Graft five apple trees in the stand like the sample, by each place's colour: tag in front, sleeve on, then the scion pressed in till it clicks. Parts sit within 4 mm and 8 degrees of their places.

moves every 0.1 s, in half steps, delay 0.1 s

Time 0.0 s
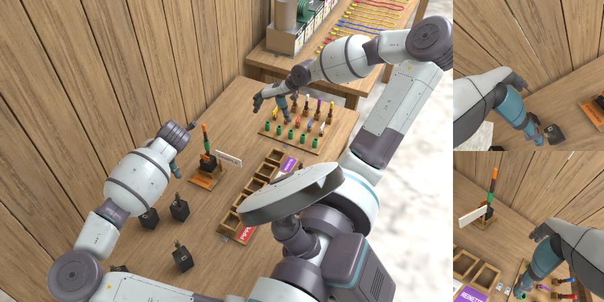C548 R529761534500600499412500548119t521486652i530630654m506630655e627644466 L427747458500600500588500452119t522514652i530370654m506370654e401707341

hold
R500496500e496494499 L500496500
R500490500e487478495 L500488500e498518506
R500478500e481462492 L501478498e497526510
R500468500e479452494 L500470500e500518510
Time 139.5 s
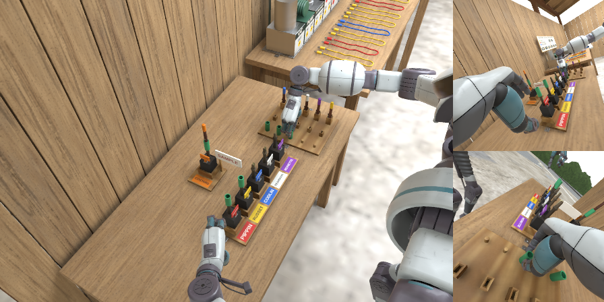C548 R550799546500600500449500414006t522539653i524576654m509555589e664731534 L481757392511583555515554417068t521486653i530398655m506398655e527686249

R500456500m500500496
R500450500m500500496
R497442498m500500496
R486428482
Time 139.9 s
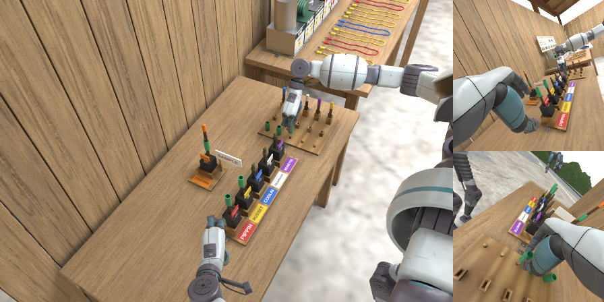C548 R550789546500600501449501414006t522539652i524576654m509555585e665728536 L481757392511583555515554417068t521486653i530398655m506398655e527686249

R475414460497498500500m500500496
R464406442e479478511
R456402433499496502500m500501497
R451404426
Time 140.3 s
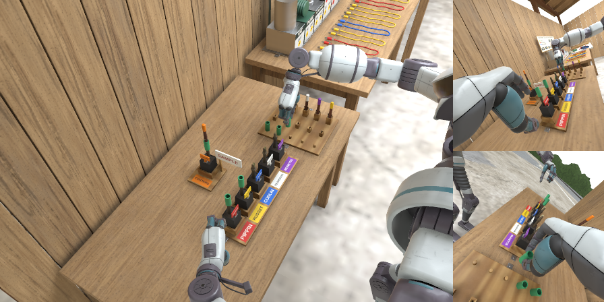C548 R544770537499600500450500413006t522539652i524576654m509555581e663724538 L481757392511583555515554417068t521486653i530398655m506398655e527687249

R449414419497496500500
R445432411
R438454403497498500500
R435478395e431514487
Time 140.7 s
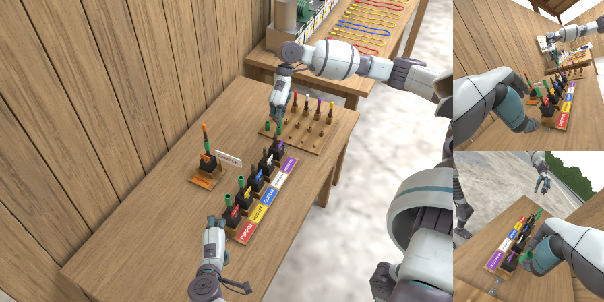C548 R531753516499600499452499412006t522539652i524576654m509556579e649723538 L482757392511583555515554417068t521486653i530398655m506398655e527687249

R431492393499498502500e428518482
R431500390e424522476
R433500391498498503500e423522472
R436502394498496503500e425520469
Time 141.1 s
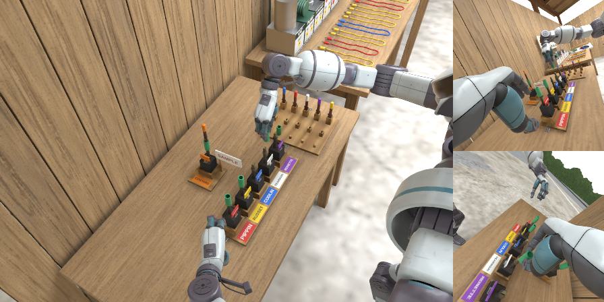C548 R518752496499600499453499412006t522539652i524576654m509556579e637726535 L481757392511583555515553417068t521486653i530398655m506398655e527686249

R441506403
R456516430
R475524457
R489520481
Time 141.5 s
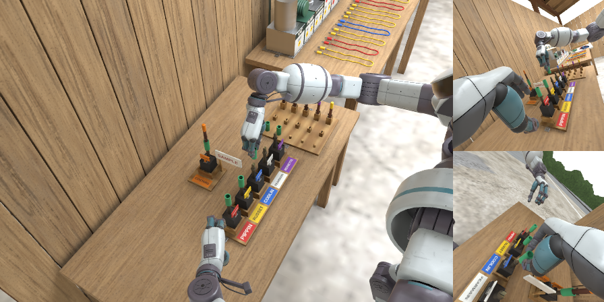C548 R507754477498600498455498411006t522539652i524576654m509556579e621731528 L481757392511583555515554417068t521486653i530398655m506398655e527686249

R498514496
R502510501
hold
R500502500
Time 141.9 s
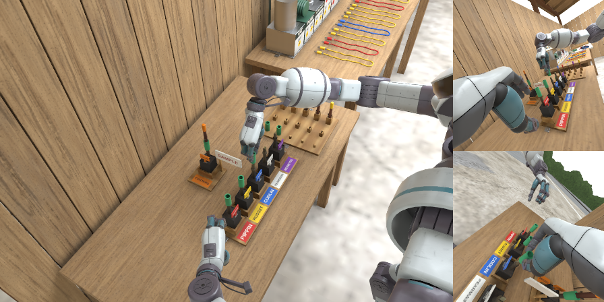C548 R507757476498600498455497411006t522539652i524576654m509556579e621732527 L481757392511583555515554417068t521486653i530398655m506398655e527686249

hold
Rt502510498m500500499
hold
R500502500
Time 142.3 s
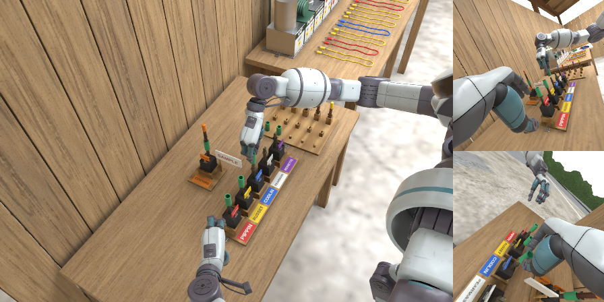C548 R507757476498600498455497411006t522539653i524576654m509556579e621732527 L481757392511583555515554417068t521486653i530398655m506398655e527686249

R501508498
R501516498
R501524498
R500530500
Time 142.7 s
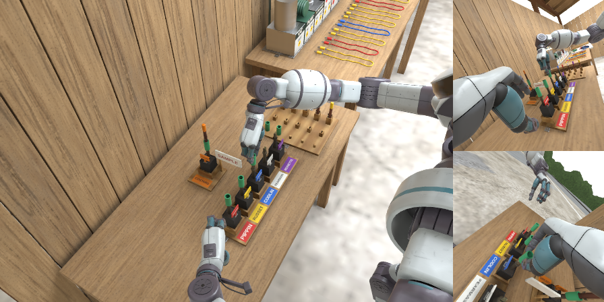C548 R507759476498600498455497411006t523539653i524576654m509556578e622733527 L481757392511583555515554417068t521486653i530398655m506398655e527686249

R500530500
R500528500
R500520500
R500514500
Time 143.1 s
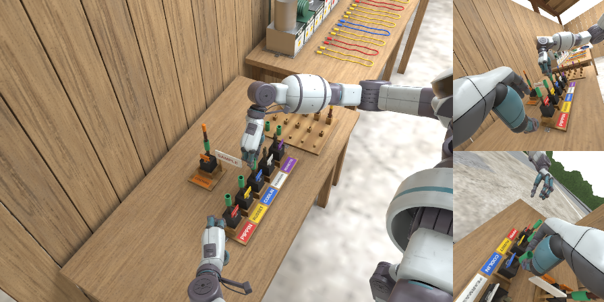C548 R507766476498600498455497411006t523539653i524576654m509556578e623736525 L481757392511583555515554417068t521486653i530398655m506398655e527686249

R500506500
hold
hold
Rt501507498i501492498
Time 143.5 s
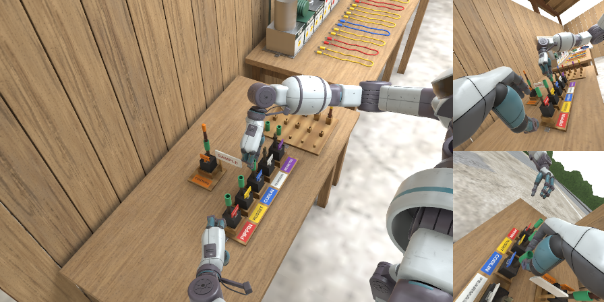C548 R507766476498600498455497411007t523539653i524576655m509556578e623736525 L481757392511583555515554417068t521486653i530398655m506398655e527686249

R500500500t500502499i500497499
Rt500499500i500501500
hold
Rt500499500i500501500
Ri500501500
Rt500497500i500503500
Rt500493500i499507500m500499504
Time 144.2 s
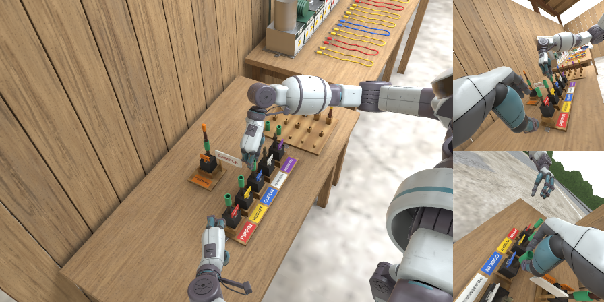C548 R507766476498600498455497411009t522537653i524578655m509556578e623736525 L481757392511583555515554417068t521486653i530398655m506398655e527686249

R500498500t499490500i498510500m500500507
R500494500t499488500i498512500m500501509
R500484500t499488500i498512500m500500508
R500472503m499500506
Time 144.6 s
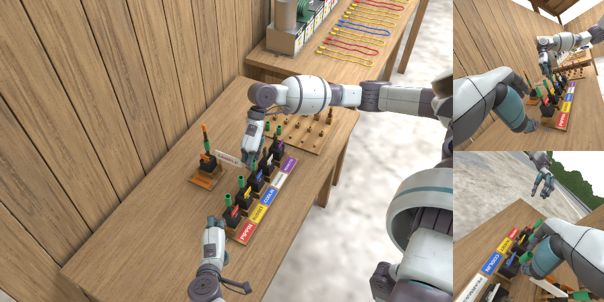C548 R507766476498600498455497411023t522528653i523588655m509555585e623736525 L481757392511583555515554417068t521486653i530398655m506398655e527686249

R504454511m499499505
R511440529
R525452565
R539474599500502497500
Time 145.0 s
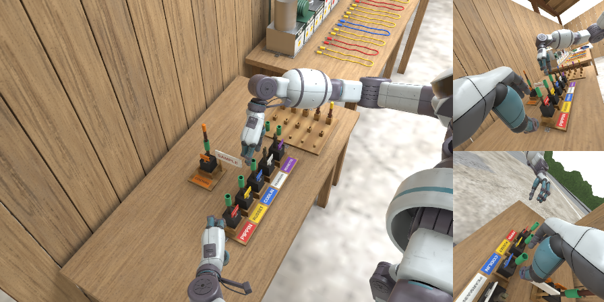C548 R508757479497600498455497411035t521520653i521596655m508555592e623732528 L481757392511583555515554417068t521486653i530398655m506398655e527686249

R547490615e558472533
R547494618501502498500m500500501e558470533
R546496617501504498500
R545502614
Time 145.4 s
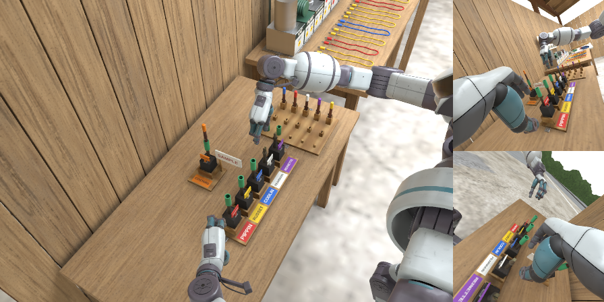C548 R517752502498600498453498412035t521520653i521596655m508555592e634726535 L481757392511583555515554417068t521486653i530398655m506398655e527686249

R544508613501502498500
R543524610
R541550600501502498500
R535572591504504498500
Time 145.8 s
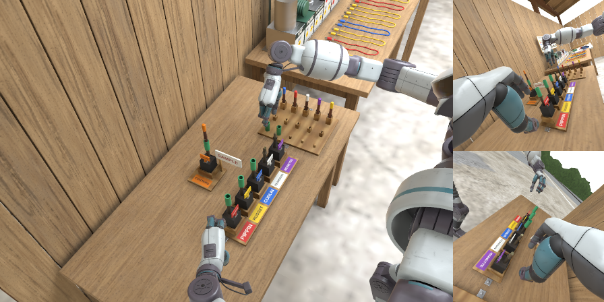C548 R527755526499600498452498412036t521519653i521596655m508554593e644723538 L481757392511583555515554417068t521486653i530398655m506398655e527686249

R533588584e524506499
R531590577504502498500e517508498
R528590568e511512493
R524588557501502498500e505518491
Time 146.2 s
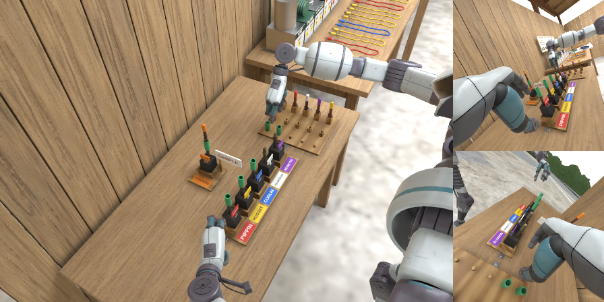C548 R534772544500600499450499413036t521519653i521596655m508554593e649724538 L481757392511583555515554417068t521486653i530398655m506398655e527686249

R516568541
R511554521
R503532510
R500516503
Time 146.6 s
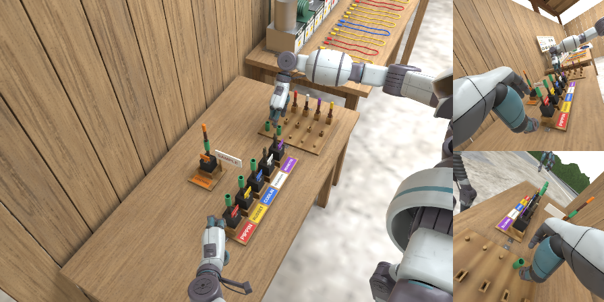C548 R538788554500600499449499414036t521519653i521596655m508554593e649728536 L481757392511583555515554417068t521486653i530398655m506398655e527686249

R501508498
R500504497
R500502500
hold
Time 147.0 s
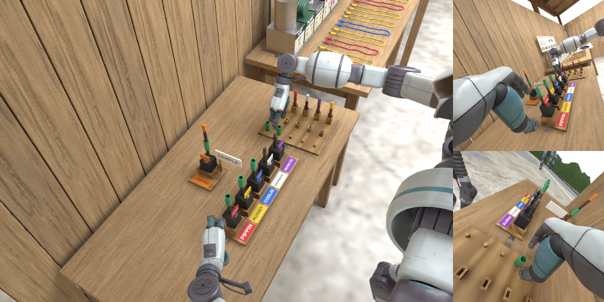C548 R538790554500600500449500414036t521519653i521596655m508554593e649729536 L481757392511583555515554417068t521486653i530398655m506398655e527686249

hold
hold
R498516499t500504500i500496500
R497532498502502501500t500507500i500493500
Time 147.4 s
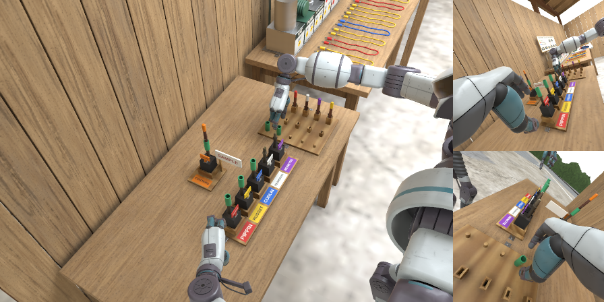C548 R538791554500600500449500414035t521520653i521596655m508554593e649729535 L481757392511583555515554417068t521486653i530398655m506398655e527686249

R498542496t500510500i501490500
R500540500t500511500i501489500
R500530500t500510500i501489500
R500518500t500509500i501488500
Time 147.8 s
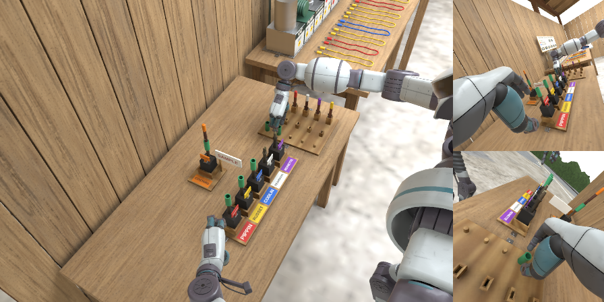C548 R538799554500600500449500414020t521530653i522586655m508554593e648732534 L481757392511583555515554417068t521486653i530398655m506398655e527686249

Rt500509500i501489500
Rt500509500i501495500
Rt500498500
Rt501501499i501495498m500500499
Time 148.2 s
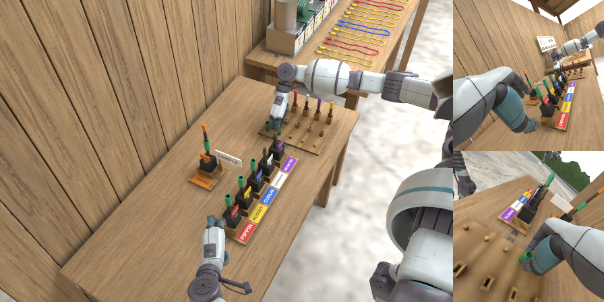C548 R538800554500600501449500414007t521538654i524577655m508555593e648733533 L481757392511583555515554417068t521486653i530398655m506398655e527686249

R500498500t501505498i501490497m500499496
R500488500t501511497i501489497
R500476500m500500496
R500464500t501512497i502490497m500500496
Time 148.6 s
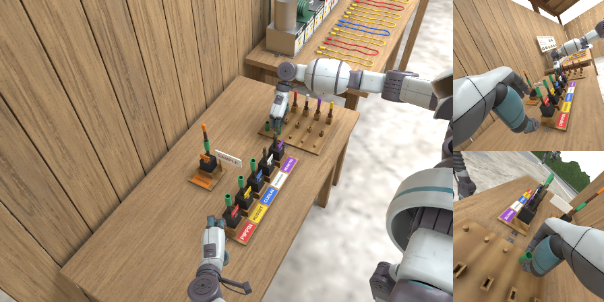C548 R538798553500600501449500414007t521537653i524574655m508554590e648732533 L481757392511583555515554417068t521486653i530398655m506398655e527686249

R500458500i502489497m501500496
R500454500m501500496e503478512
R497448498m500500496e505476514
R494432488
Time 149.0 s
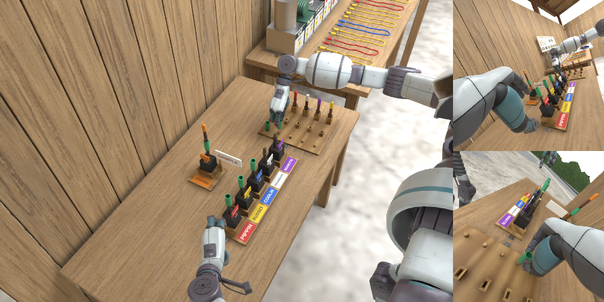C548 R538789553500600501449501414006t521537653i524574655m509554585e649729535 L481757392511583555515554417068t521486653i530398655m506398655e527686249

R491416470498498499500m500500496
R483400454497498500500
R480396441497498500500
R478398434497498500500m500501498
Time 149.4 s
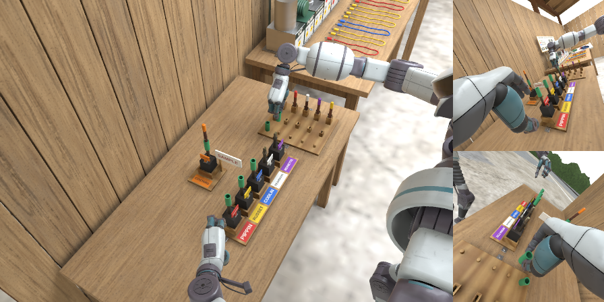C548 R535770546499600500449500414007t521537653i524574655m509554581e650724538 L481757392511583555515554417068t521486653i530398655m506398655e527686249

R474404429497498500500e485478509
R469432413497498500500e479488504
R463456398497498500500
R462482386
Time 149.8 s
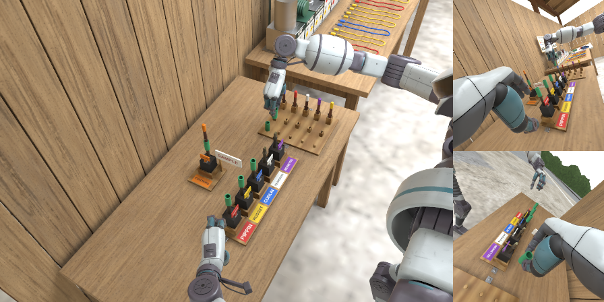C548 R529753529499600500451499413007t521537653i524574655m509555579e647720540 L481757392511583555515554417068t521486653i530398655m506398655e527686249

R460494385497498500500
R464504388496498502500
R466506397
R475516425
